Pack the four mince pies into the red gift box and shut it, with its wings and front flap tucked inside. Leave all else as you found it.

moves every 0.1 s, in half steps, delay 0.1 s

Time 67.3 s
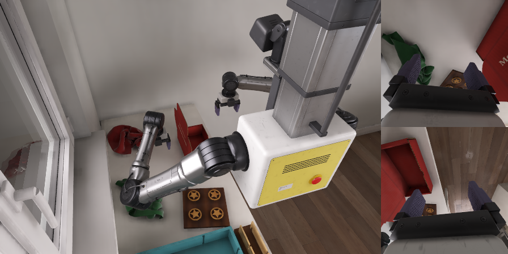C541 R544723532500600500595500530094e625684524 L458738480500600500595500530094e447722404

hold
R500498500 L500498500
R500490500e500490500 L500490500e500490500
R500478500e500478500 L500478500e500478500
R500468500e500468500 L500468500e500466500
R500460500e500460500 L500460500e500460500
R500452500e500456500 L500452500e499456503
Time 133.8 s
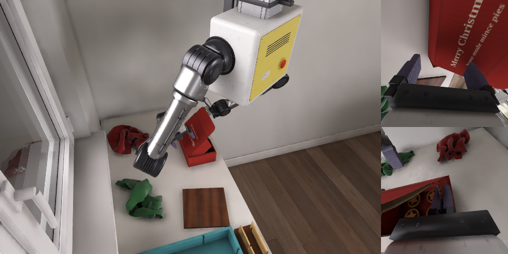C541 R500748541410536476476504597003e610690566 L489745502544589513585455526094e462683415

L505522554503500493500
R500502500499500498518 L517524525
L516516506
L506506501
hold
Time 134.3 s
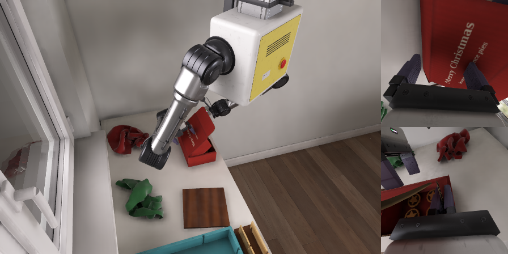C541 R500749541410536476476505597009e610690566 L491749512548587514583450525094e464688427

hold
hold
hold
hold
R524490508503498501500 L503504501502500492500
R551478514506496501500 L504508502506500484500
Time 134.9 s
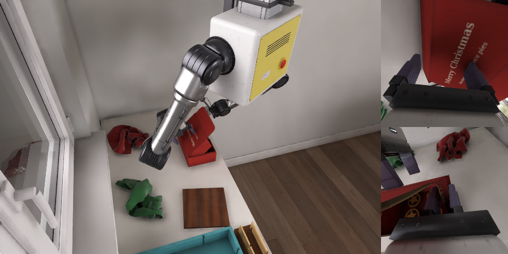C541 R500748541410536475475505597021e610690567 L491749512548586514583449525094e464688427

R570468515510494493500 L508510504507500481500
R569458507512494485500 L507510503505500482500
R560452493510496476500 L507508503505500482500
R553450482509498470497 L506508501505500482500
R545452477509500467496 L506508501505500482500
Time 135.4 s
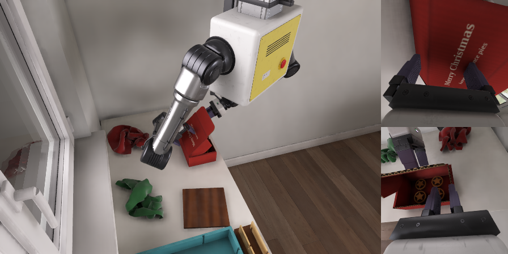C541 R517738542417550475471500596021e624680576 L492751513563575519572434521094e465689427

R541454475510500464500 L506508501505500482500
R530454470508500466500 L507508503505500482500
R521456467509500467500 L507508503505500482500
R513458462511500466500
R507462459511500466500 L502502499
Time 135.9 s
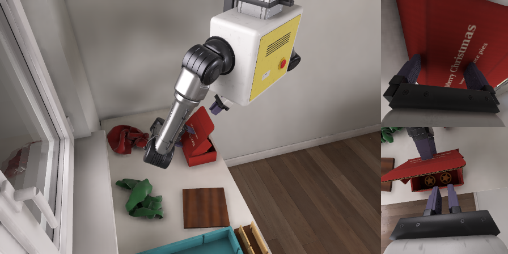C541 R527725534437576482472500596017e626674583 L494753513575562522559421518094e468690429

R502466460508500466500e441540487
R496470462508500466500
R483480468511500466500
R474492469509500467500
R473498477508500473500
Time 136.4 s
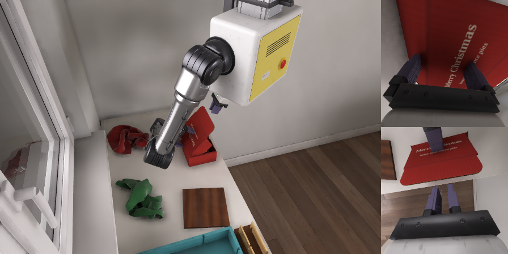C541 R526717525465593490472500596017e610685578 L494753513575562522560422518094e468691429

R480500485506500479500
R489500491502500489500
hold
hold
hold
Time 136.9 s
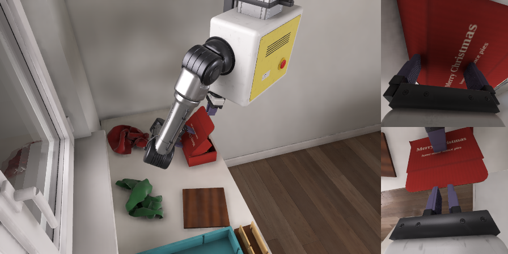C541 R522717522477597493472500596017e597690573 L494753513575562522560422518094e468691429

R493508497 L501500502501500497500
R488514496 L502500503501500494500
R486514497 L502498503502500496500
R492514498
R503518501498500511500 L503502501499500503500
